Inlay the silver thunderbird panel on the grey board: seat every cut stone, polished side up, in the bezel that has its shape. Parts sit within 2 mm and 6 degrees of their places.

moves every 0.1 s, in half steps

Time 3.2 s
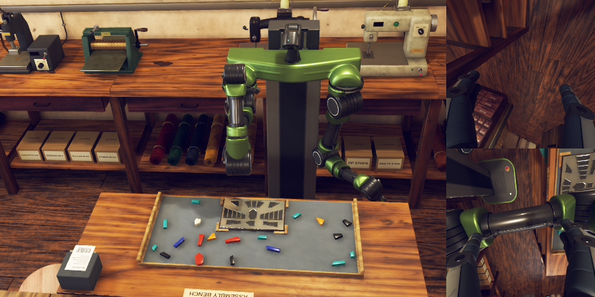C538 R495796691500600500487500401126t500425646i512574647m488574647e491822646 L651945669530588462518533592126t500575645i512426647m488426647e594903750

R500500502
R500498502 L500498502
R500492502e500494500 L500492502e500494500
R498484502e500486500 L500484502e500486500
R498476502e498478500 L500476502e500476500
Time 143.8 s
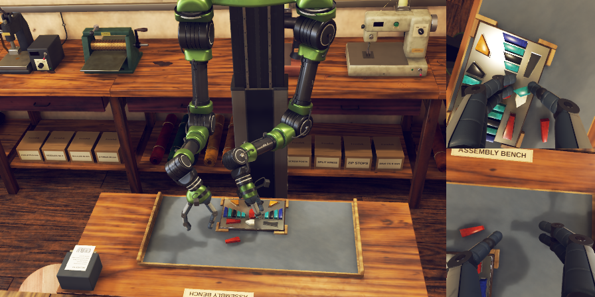C538 R453850592494591458400493498060t500461645i512538647m488538647e456810699 L509856611536593500506498400020t500520646i512484646m488482647e551808687

L516508532523592425500
L516512530520584431500
L513514526518572442500
L509510517511550461500
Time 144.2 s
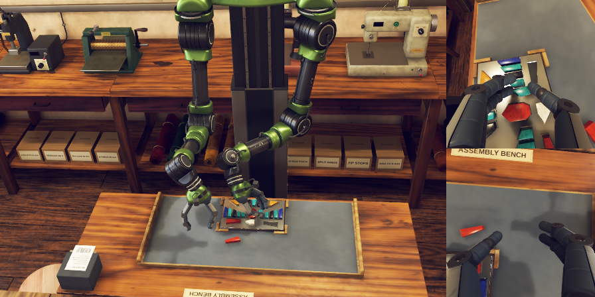C538 R453850592494591458400493498060t500461645i512538647m488538647e456810699 L511857615565574486463515408020t500520646i512484646m488482647e551809690

hold
hold
L503500504502502498500
hold
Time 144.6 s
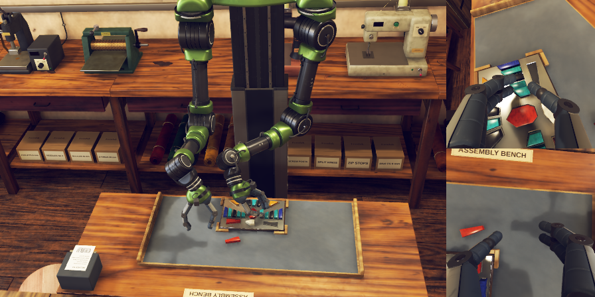C538 R453850592494591458400493498060t500461645i512538647m488538647e456810699 L512858616568571482457519412020t500520646i512484646m488482647e552809691

hold
L503508504
L503516506502500500500
L503524506
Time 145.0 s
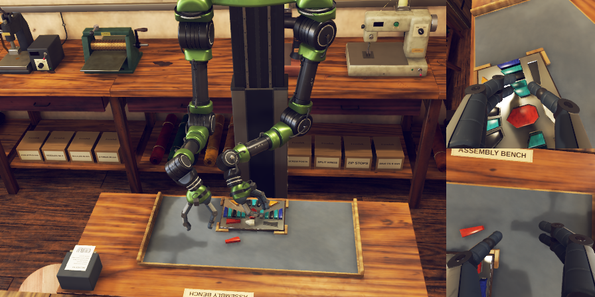C538 R453850592494591458400493498060t500461645i512538647m488538647e456810699 L512859616569571483458520412020t500520646i512484646m488482647e552809691

L503526504t500498499m500503499
L502522502t500499500m500501500
L502514502t500501500i500499500m500499500
Lt500502500i500497500m500498500
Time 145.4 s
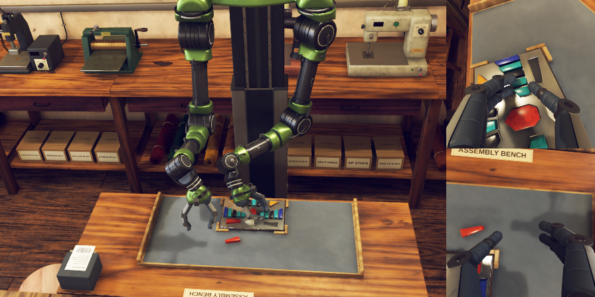C538 R453850592494591458400493498060t500461645i512538647m488538647e456810699 L512863616569571483458520412022t500521646i512484646m488480647e551809691

Lt500504500i500496500m500497500
Lt500504500i500496500m500496500
L500500502t500502500i500496500
hold
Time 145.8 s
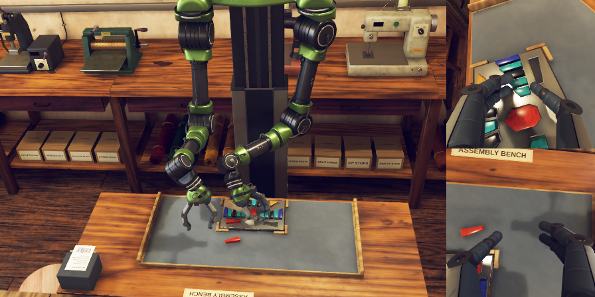C538 R453850592494591458400493498060t500461645i512538647m488538647e456810699 L512863616569571483458520412029t500524646i512479646m488477647e551809691

hold
Lt500501500
L502500502
R508500501496498501500 L502488502
R518500501490494500500 L504468501500498502500
R531502500484488501500 L520452496502486512500
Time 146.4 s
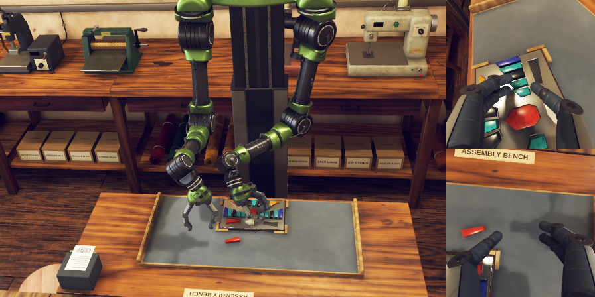C538 R454851592495589456400492496060t500461645i512538647m488538647e456810700 L512860616568571484458520411031t500525646i512478646m488476647e552809691

R543506500478482502500 L547450489508464531500i500499501
R555510500472476501500 L576452484509444549500t500499500
R567516500467472500500 L596452478510430563500
R577520498461468499500 L606450479503424571500
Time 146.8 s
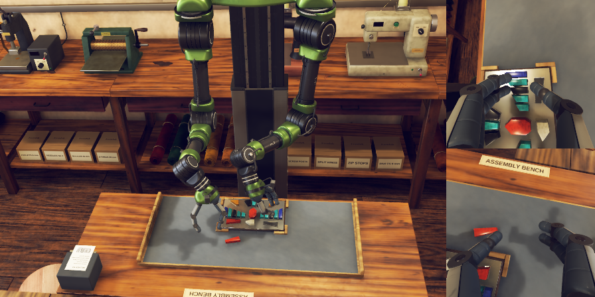C538 R463852591501582442402490484060t500461645i512538647m488538647e457811705 L523853614548588506482516403030t500524646i512477647m488476647e557810691

R583524499459464497500 L610448480497420574500
R583524499457464496500 L613452483489418573500
R579522500458464493500 L611454484480418571500
R569522498464470492500 L611458486472418568500
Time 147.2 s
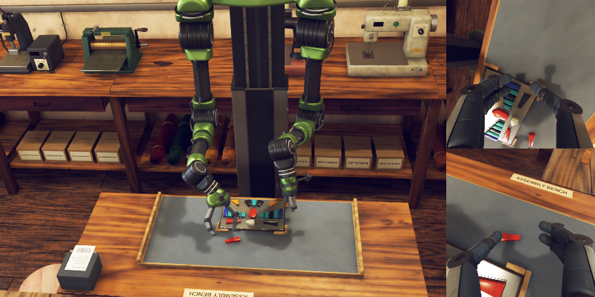C538 R477856590516566427406487468060t500461645i512538647m488538647e458811711 L540846611503599511522510403030t500524646i512477647m488476647e566811697

R553528499472476493500 L609462486465418563500
R535526500480484493500 L608466488458420561500
R518518501 L604472489453420555500
L596478493451426546500
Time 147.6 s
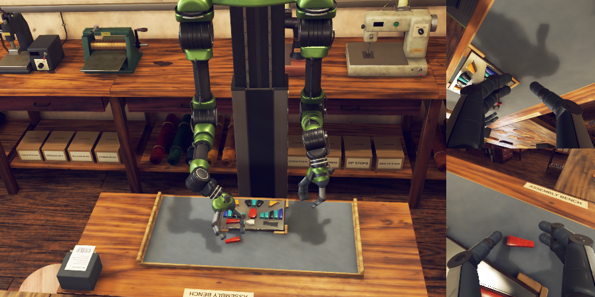C538 R482860589525557422409486461060t500461645i512538647m488538647e458811711 L557841607470594482560504420030t500524646i512477647m488476647e570811712

L584484495454434537500
L562490497462450525500
L536494497
hold
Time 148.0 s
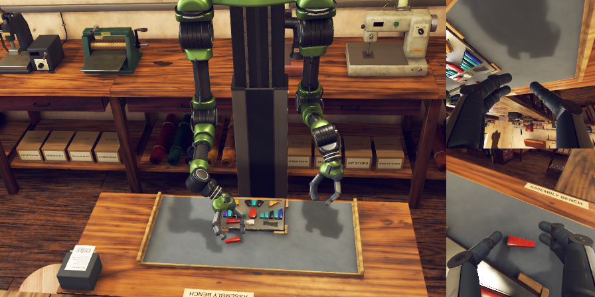C538 R482860589525557422409486461060t500461645i512538647m488538647e458811711 L566839606465583457579501438030t500524646i512477647m488476647e568809725

hold
hold
L501500504
R501500504
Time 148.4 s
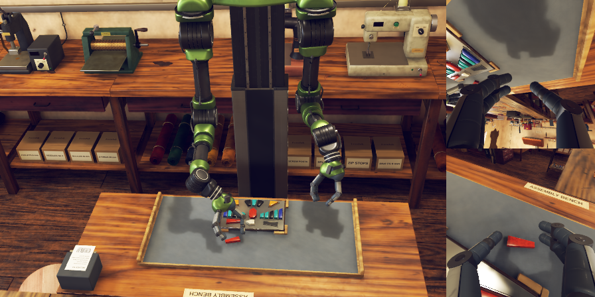C538 R482860589525557422409486461060t500461645i512538647m488538647e458811711 L567839606466583456579500439030t500524646i512477647m488476647e567809726

R499510504500502502500
R496522503
R496530503
R498532500t500504501i500496500m500496500
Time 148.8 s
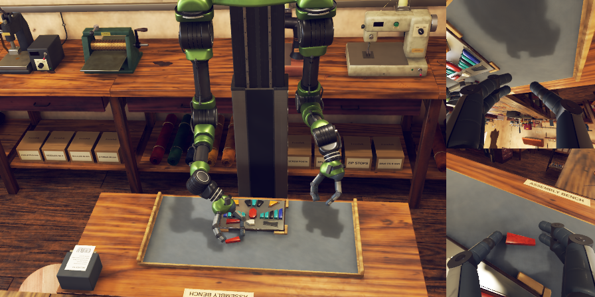C538 R482863589524557422409486461060t500461645i512538647m488538647e458811711 L567839606466583456579500439030t500524646i512477647m488476647e567809726

R500528502t500505501i500495500m500495500
R500520502t500505500i500495500m500495500
Rt500502500i500499500m500499500
Rt500504499i500497499m500497499
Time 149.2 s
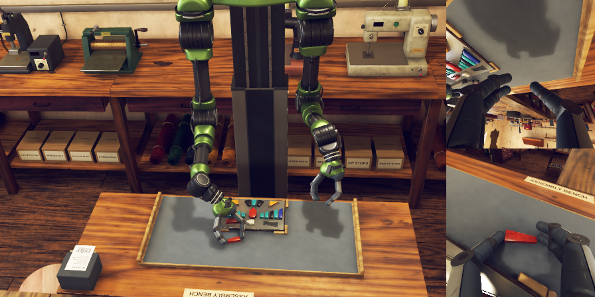C538 R482866589525557422409486461052t500465646i512534647m488534647e458811710 L567839606466583456579500439030t500524646i512477647m488476647e567809726

Ri500497499
hold
Rt500504500m500498500
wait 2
R498484502
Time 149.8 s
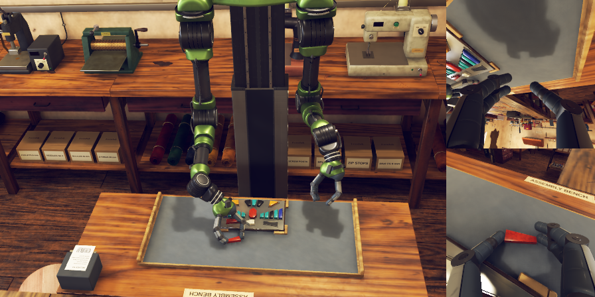C538 R482866589525557422409486461049t500466645i512531646m488533646e458811710 L567839606466583456579500439030t500524646i512477647m488476647e567809726

R503462504502502502500i500499500
R529438513500510502500m500497500
R560432530500520500500m500496499
R596448547500532500500i500499500m500495499
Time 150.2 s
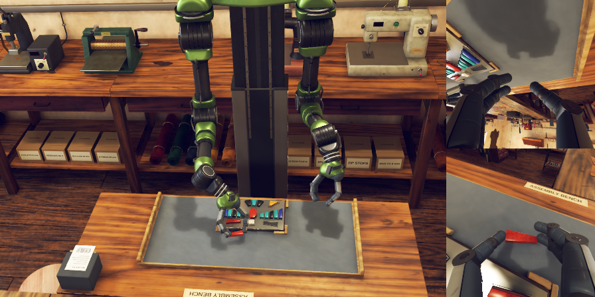C538 R488858592519558421406486467048t500467646i512530646m488534646e459811714 L566839606466583456579500439030t500524646i512477647m488476647e567809726

R621470561500540500500
R632486565498542500500
R632494565498542500500
R620502557498538498500
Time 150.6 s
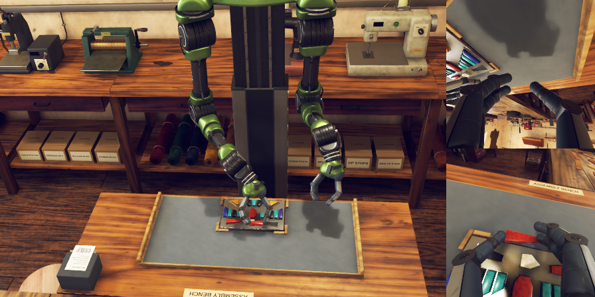C538 R507856601498559419402484491048t500467646i512530646m488533646e455811723 L567839606466583456579500439030t500524646i512477647m488476647e567809726

R603510550497530496500
R571510534497520494500
R538508521497510496500
R516502509
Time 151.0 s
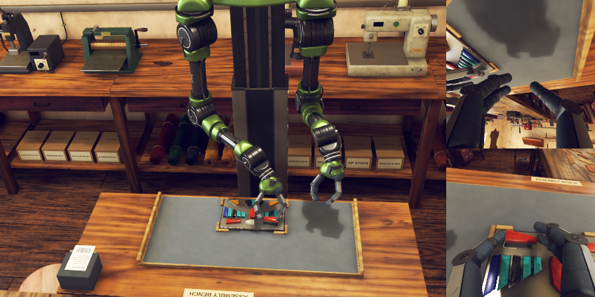C538 R518858606490558419401486502048t500467646i512530646m488533646e454811720 L567839606466583456579500439030t500524646i512477647m488476647e567809726

hold
hold
R498500502
R498504502
R500512502
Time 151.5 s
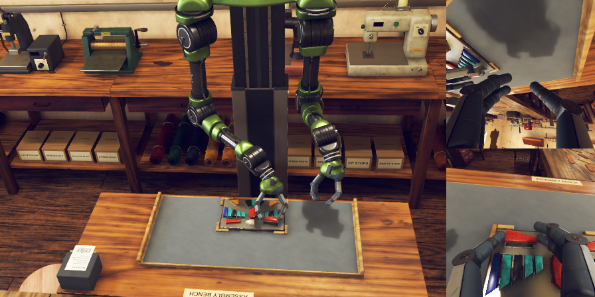C538 R519858607490558419401486502048t500467646i512530646m488533646e454811720 L567839606466583456579500439030t500524646i512477647m488476647e567809726

R500520502
R500524502
R500524502t500502500m500498500
R500518502t500501500m500499500
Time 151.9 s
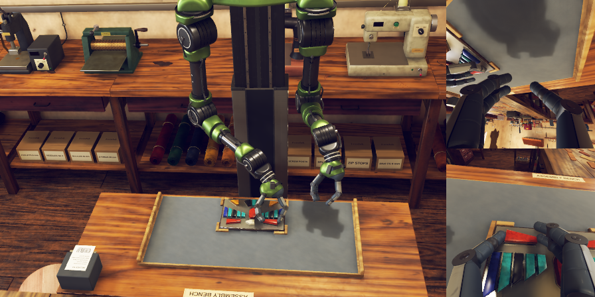C538 R519862607490558419401486502048t500467646i512530646m488534646e455811719 L567839606466583456579500439030t500524646i512477647m488476647e567809726

R500512502t500499500i500502500m500501500
Rt500497500i500503500m500503500
Rt500496500i500505500m500504500
hold
